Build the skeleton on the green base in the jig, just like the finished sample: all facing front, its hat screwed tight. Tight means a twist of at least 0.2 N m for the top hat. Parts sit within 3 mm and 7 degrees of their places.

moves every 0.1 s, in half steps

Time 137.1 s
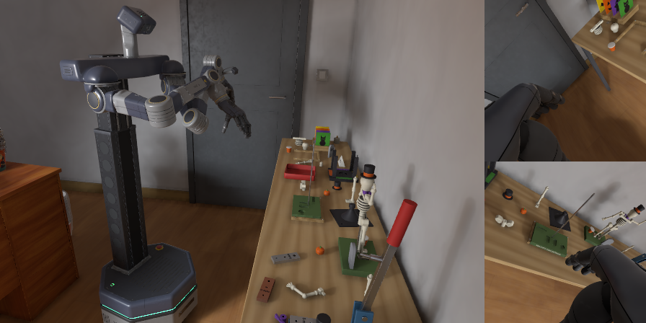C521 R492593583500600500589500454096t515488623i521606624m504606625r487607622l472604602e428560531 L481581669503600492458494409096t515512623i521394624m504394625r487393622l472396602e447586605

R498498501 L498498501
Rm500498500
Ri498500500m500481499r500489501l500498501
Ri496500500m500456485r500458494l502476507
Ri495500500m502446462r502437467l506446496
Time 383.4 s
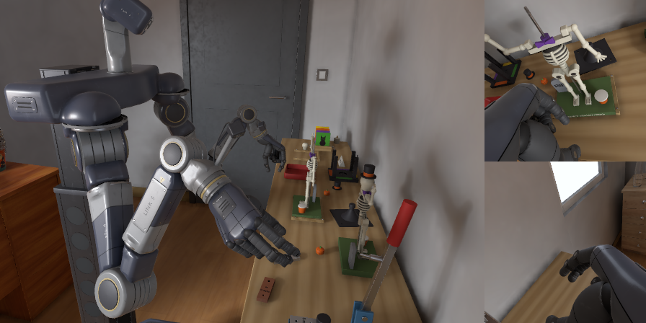C521 R514582371576564508510500401056t515512624i524582625m506582625r490540566l479539560e438619386 L529619548497598482403493476017t514476624i515430626m506457574r490460566l479461560e462629539

B504514503
B505519504
B506523506
B507528507
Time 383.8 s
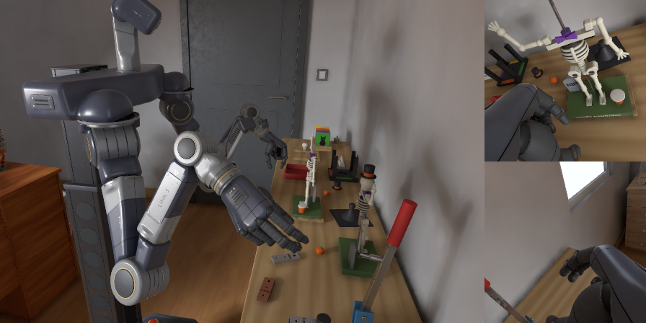C521 R520582382576564509512500401056t515512624i524582625m506582625r490540566l479539560e443619394 L532619559497598482404493474017t514476624i515430626m506457574r490460566l479461560e465629547

B508532508
B509536509
B510540510
B511544510
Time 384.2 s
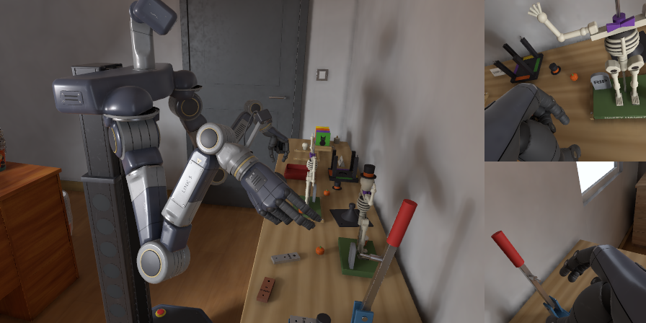C521 R530582401576564512515500401056t515512624i524582625m506582625r490540566l479539560e452619409 L537619578498598482404493471017t514476624i515430626m506457574r490460566l479461560e469629564

B512547511
B512550512
B513554513
B514557514
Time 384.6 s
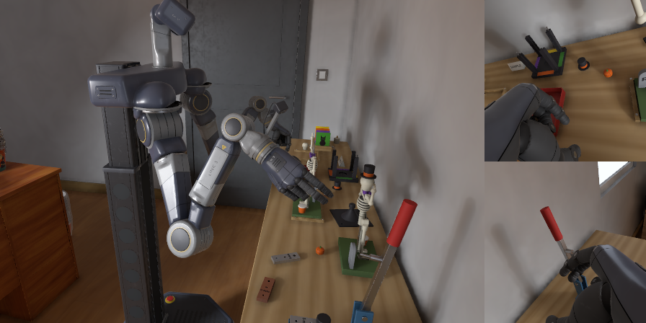C521 R542582427575564514518500402056t515512624i524582625m506582625r490540566l479539560e464620432 L543619604499598482406493468017t514476624i515430626m506457574r490460566l479461560e476629587

B515560515
B515562515
B516564515
B516566516
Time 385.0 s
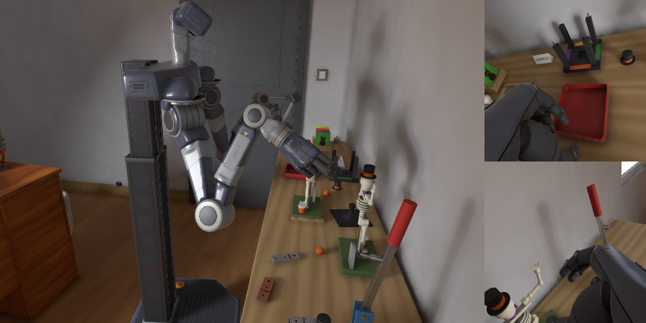C521 R557582460575564518523500403056t515512624i524582625m506582625r490540566l479539560e478620461 L549619637500598481407493463017t514476624i515430626m506457574r490460566l479461560e482629616

B516568516
B517569516
B517570517
R498498501 B517571518
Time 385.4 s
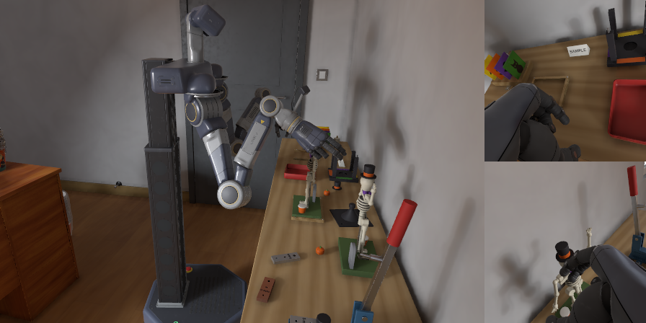C521 R570582497574564522528500404056t515512624i524582625m506582625r490540566l479539560e491619493 L553619674500598481409493458017t514476624i515430626m506457574r490460566l479461560e488629648

B517571517
B517571517
B517571517
B517570517
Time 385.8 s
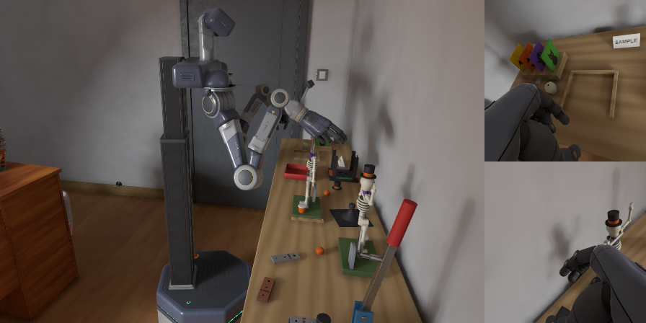C521 R582582536572564526533500406056t515512624i524582625m506582625r490540566l479539560e504619528 L555619711502598481412493454017t514476624i515430626m506457574r490460566l479461560e492629682

B517569516
B517568516
B516567516
B516565516
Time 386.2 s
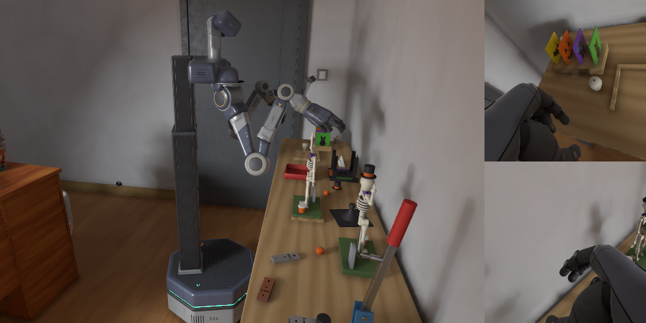C521 R592582573571564529538500407056t515512624i524582625m506582625r490540566l479539560e514619561 L556619747502598481414493449017t514476624i515430626m506457574r490460566l479461560e494629715

B515563515
B515560515
B514557514
B514554513
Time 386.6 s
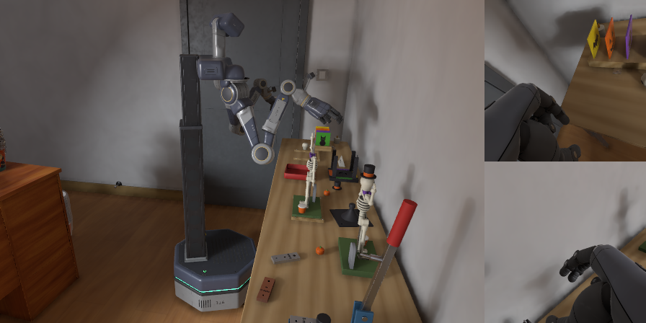C521 R598582606570564532542500409056t515512624i524582625m506582625r490540566l479539560e521619591 L555619778503598482416493446017t514476624i515430626m506457574r490460566l479461560e494629744

B513552512
B512548512
B511545511
B510541510
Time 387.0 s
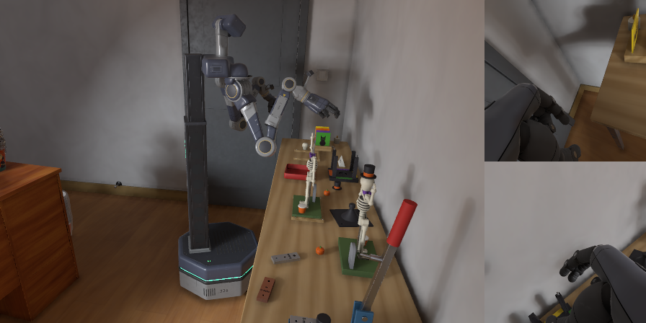C521 R603582633568564535545500411056t515512624i524582625m506582625r490540566l479539560e526619616 L553619803504598482418493443017t514476624i515430626m506457574r490460566l479461560e494629768

B509537509
B508532508
B507528506
B506524505
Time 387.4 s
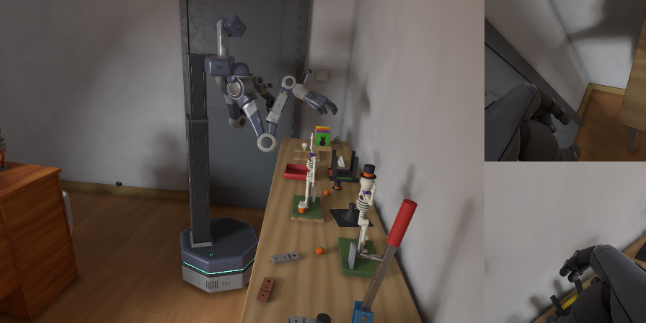C521 R605582650568564536547500412056t515512624i524582625m506582625r490540566l479539560e529619633 L552619819504598482420493441017t514476624i515430626m506457574r490460566l479461560e493629784

B505520505
B504515504
B503510503
B501505501
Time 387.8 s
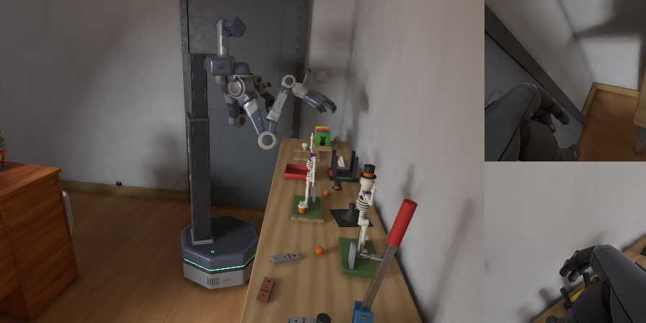C521 R606582658567564537548500412056t515512624i524582625m506582625r490540566l479539560e530619641 L551619827505598482420492440017t514476624i515430626m506457574r490460566l479461560e492629791

hold
hold
hold
hold
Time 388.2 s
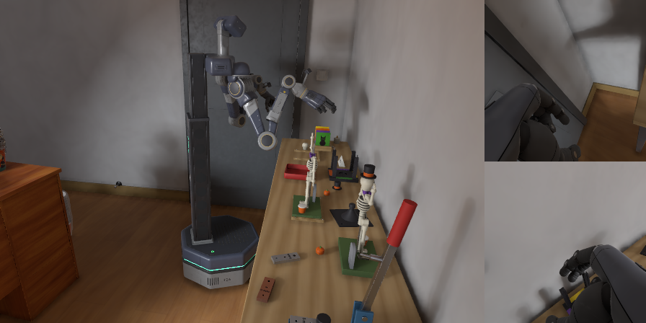C521 R606582657567564537548500412056t515512624i524582625m506582625r490540566l479539560e530619641 L551619826505598482420493440017t514476624i515430626m506457574r490460566l479461560e492629791

hold
hold
hold
hold
R493518523
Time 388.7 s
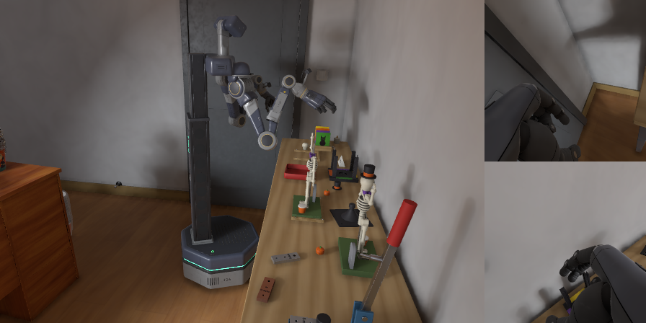C521 R606582657567564537548500412056t515512624i524582625m506582625r490540566l479539560e530619641 L551619826505598482420493440017t514476624i515430626m506457574r490460566l479461560e492629791

R489538549498500501500
R486552566499502503500
R484562576499502503500
R482566581499500503500
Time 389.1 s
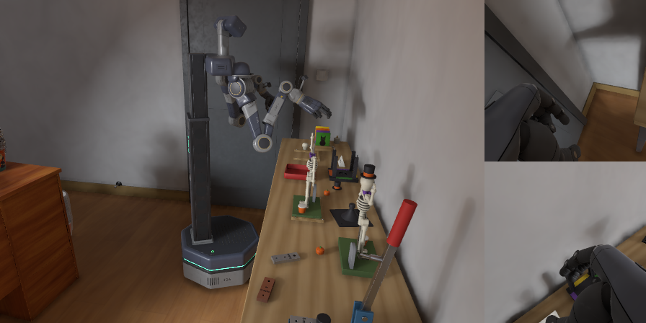C521 R603593671567565536547500412056t515512624i524582625m506582625r490540566l479539560e523626650 L551619826504598482420493440017t514476624i515430626m506457574r490460566l479461560e492629791

R482566581499500503500e459522534
R484564580499500503500
R484566580499500503500
R484566580499500503500
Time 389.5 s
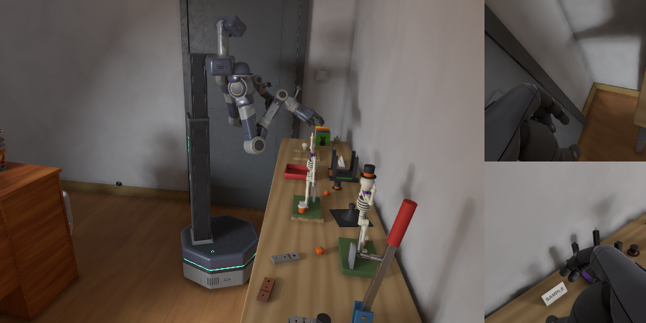C521 R600608689565567535547500412056t515512624i524582625m506582625r490540566l479539560e514630657 L551619826505598482420493440017t514476624i515430626m506457574r490460566l479461560e492629792

R484566580499502503500
R484564580499502503500
R483566578499500503500e511498510
R483566578499500503500
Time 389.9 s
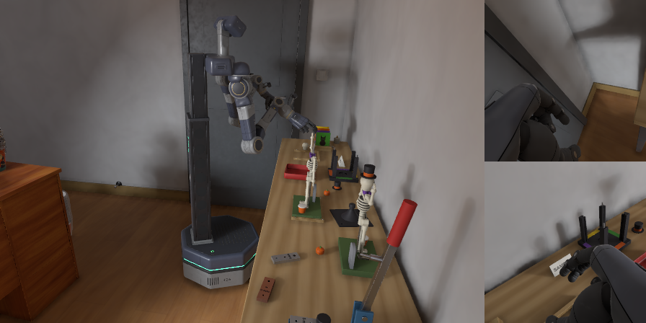C521 R596623707564569534546500411056t515512624i524582625m506582625r490540566l479539560e513631661 L551619826505598482420493440017t514476624i515430626m506457574r490460566l479461560e492629791

R485564577499500503500
R484564580499500503500
R483564578500500504500
R483560574500500504500
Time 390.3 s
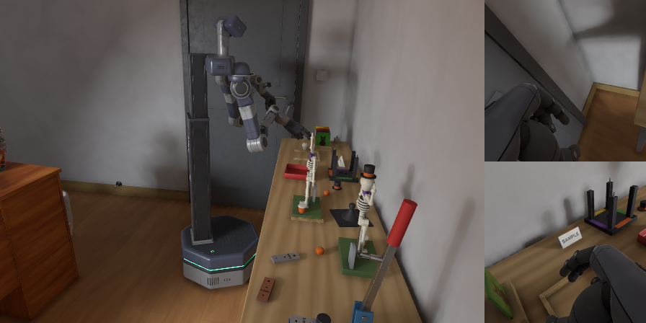C521 R593638725563570532546500411056t515512624i524582625m506582625r490540566l479539560e520630666 L551619826505598482420493440017t514476624i515430626m506457574r490460566l479461560e492629792

R486554566499500503500
R488542552499500503500
R491530537
R495516518
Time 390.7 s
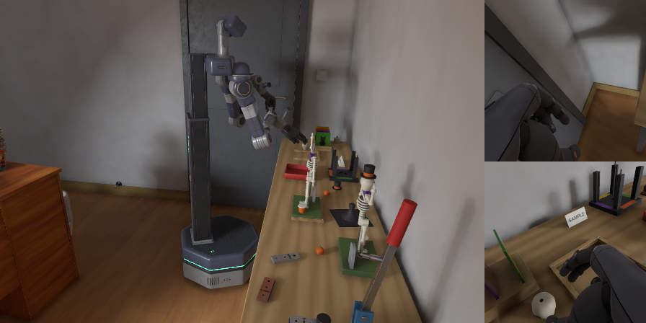C521 R591648738562572531545500411056t515512624i524582625m506582625r490540566l479539560e526627673 L551619826505598482420493440017t514476624i515430626m506457574r490460566l479461560e492629792

R497504503
hold
hold
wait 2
R499500498
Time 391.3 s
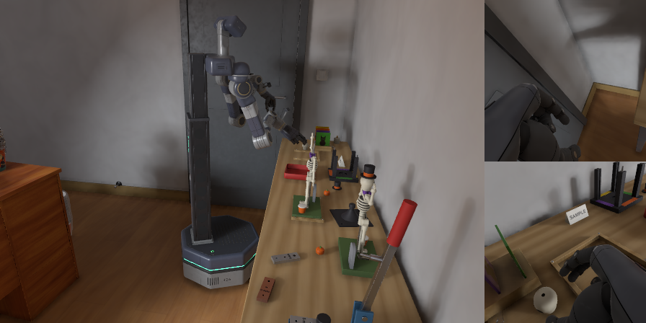C521 R591648738562572532546500411056t515512624i524582625m506582625r490540566l479539560e526627673 L551619826505598482420493440017t514476624i515430626m506457574r490460566l479461560e492629791

R501500497
hold
hold
hold
R504506505500510500500
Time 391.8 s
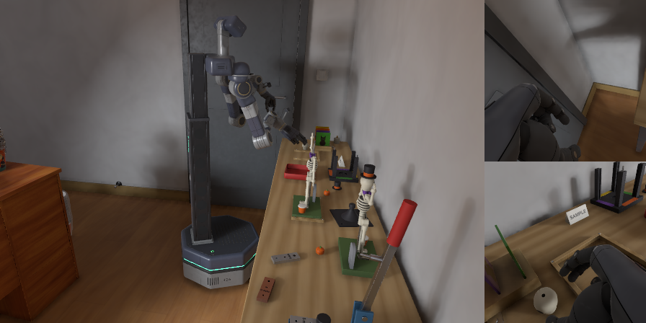C521 R591649738562572532546500411056t515512624i524582625m506582625r490540566l479539560e526627673 L551619826505598482420493440017t514476624i515430626m506457574r490460566l479461560e492629792

R511514510500520500500e534480535
R513516514500522500500
R514518511500522500500
R513516509500518500500
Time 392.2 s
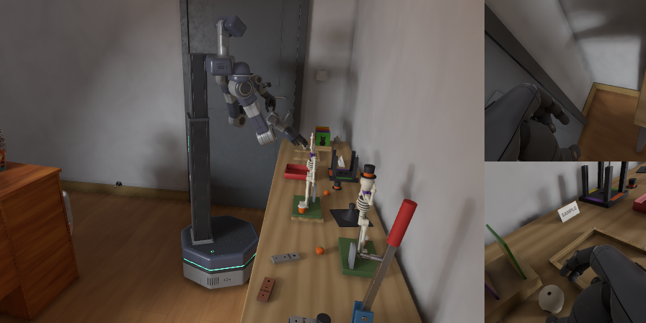C521 R594652741566572521531500405056t515512624i524582625m506582625r490540566l479539559e532623682 L551619826504598482420493440017t514476624i515430626m506457574r490460566l479461560e492629791

R512514508500512500500
R511514504
R512514501
hold
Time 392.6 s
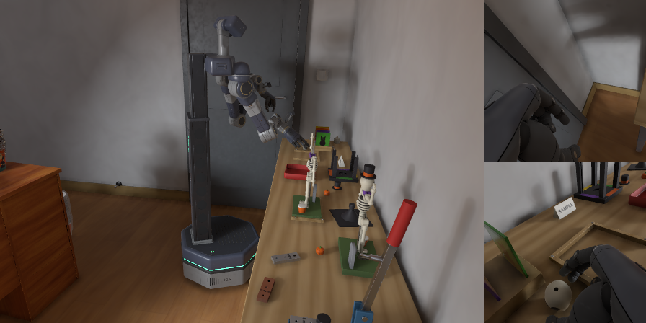C521 R597656742567572518525500403056t515512624i524582625m506582625r490540566l479539559e534621686 L551619826505598482420493440017t514476624i515430626m506457574r490460566l479461560e492629791

hold
hold
R500500500t500505500i500495500m500495500
R502502499
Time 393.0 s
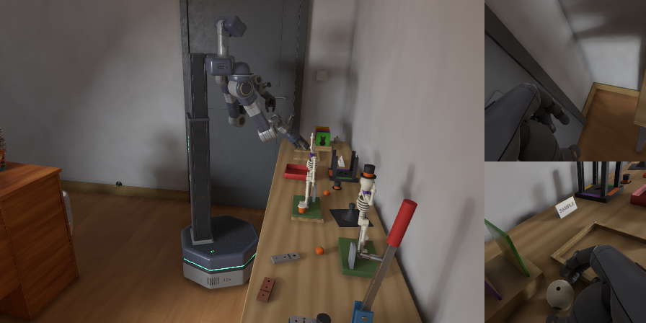C521 R598656742567572518526500403051t515514624i524580625m506580625r490540566l479539559e534621686 L551619826505598482420493440017t514476624i515430626m506457574r490460566l479461560e492629791

Rt500505500i500495500m500495500
Rt500504500i500495500m500495500
Rt500504500i500495500m500495500
Rt500504500i500495500m500495500
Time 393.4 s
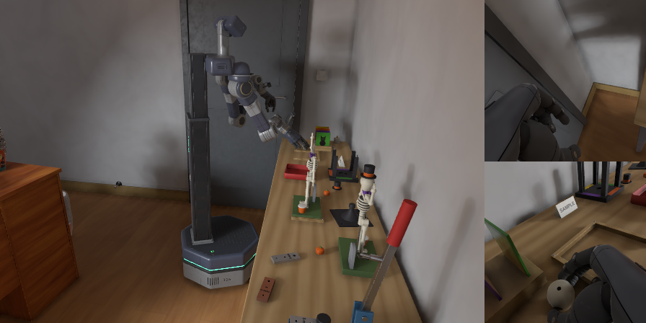C521 R598657742567572518526500403039t515519624i524573625m506573625r490540566l479539559e534621687 L551619826505598482420493440017t514476624i515430626m506457574r490460566l479461560e492629791

Rt500504500i500495500m500495500
Rt500504500i500495500m500495500
Rt500501500i500499500m500495500
R499494498i500499500m500499500
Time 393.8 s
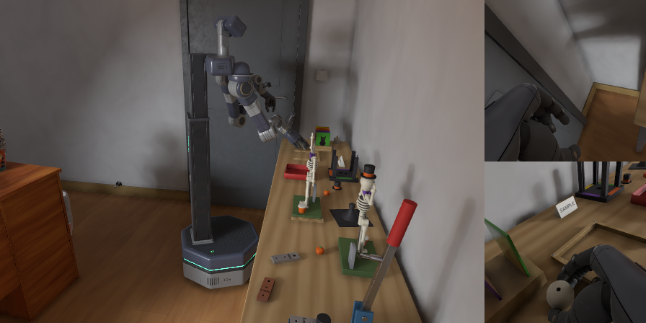C521 R598656742567572518526500403034t515520625i524570626m506569626r490540566l479539560e534621687 L551619826505598482420493440017t514476624i515430626m506457574r490460566l479461560e492629791

R499474498t500506499i500497499m500499499r500500499
R498450496500496500500t500511498i499495499m500497498r500500497l500500498
R497442488500484500500t501513497i499494499m500495498l501500497e488514475
R496446482500474500500r500500497
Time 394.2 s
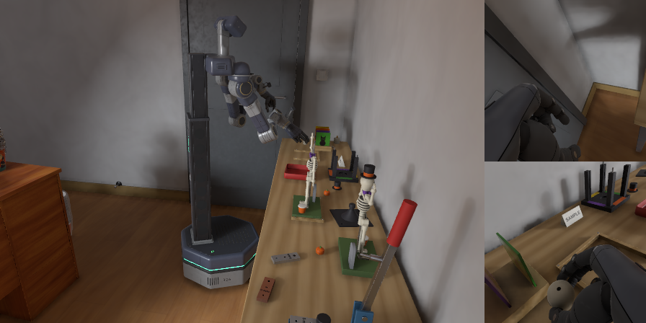C521 R598647741565572523534500406032t515523624i524570626m506569625r490540563l479539557e534622684 L551619827504598482420492440017t514476624i515430626m506457574r490460566l479461560e492629791

R496446478500468500500i499493499m500494499r500500497l501500497
R495446476500464500500t501511498r500500497
R495446476502464499500m500494498r500500497l500500498
R496446478502464499500r500500497l500500498
